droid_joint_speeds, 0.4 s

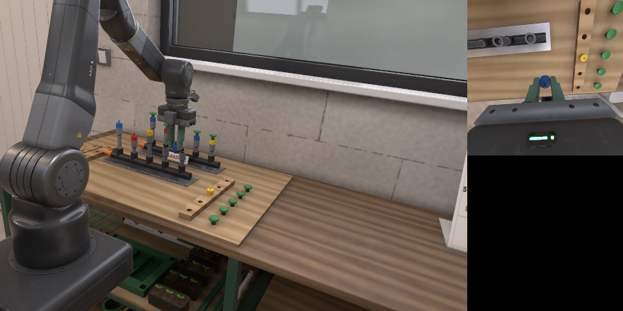R joints -6 27 95 0 59 7, 491 -20 168, -1 0 -100, -1 -100 0, 21. Torso joints 478. Base. Camera -348 -562 508, 87 36 -34, 41 -91 10

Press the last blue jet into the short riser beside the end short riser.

[-0.28, 0.26, -0.45, 0.00, 0.19, 0.28, 1.00, 0.000, 0.000, 0.000, 0.000]
